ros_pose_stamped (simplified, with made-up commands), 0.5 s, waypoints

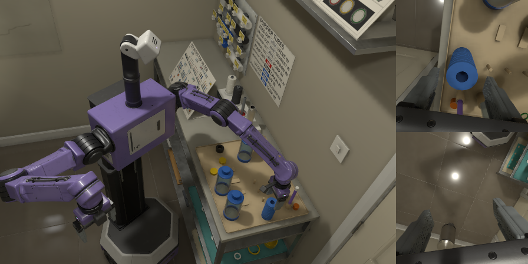R 380 -409 400, 0 0 -100, 0 100 0, 94. L 657 261 140, 0 0 -100, -87 50 0, 70. Base. Camera 909 -607 1366, -45 54 -72, 72 69 7
right_pose: {position: {x: 0.3802, y: -0.4092, z: 0.3999}, orientation: {x: 0.000, y: -1.000, z: 0.000, w: 0.000}}
right_gripper: {position: 0.0940}
left_pose: {position: {x: 0.6565, y: 0.2613, z: 0.1403}, orientation: {x: 0.499, y: -0.866, z: 0.000, w: 0.002}}
left_gripper: {position: 0.0702}
base: {forward: 0.0000, left: 0.0000, turn_left: 0.000}

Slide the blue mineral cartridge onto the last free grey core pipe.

right_pose: {position: {x: 0.3800, y: -0.4091, z: 0.4000}, orientation: {x: 0.000, y: -1.000, z: 0.000, w: 0.000}}
left_pose: {position: {x: 0.6564, y: 0.2616, z: 0.0887}, orientation: {x: 0.500, y: -0.866, z: 0.001, w: 0.002}}
